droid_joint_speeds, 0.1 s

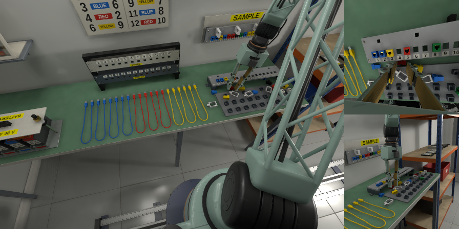R joints 31 43 113 11 34 -25, 609 -312 889, -8 18 -98, -28 -95 -15, 38. Torso joints 163. Base. Camera 48 195 1579, 53 -12 -84, -22 -98 0

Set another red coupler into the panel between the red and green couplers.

[0.00, 0.02, -0.01, 0.00, -0.01, 0.00, 0.79, 0.000, 0.000, 0.000, 0.00]
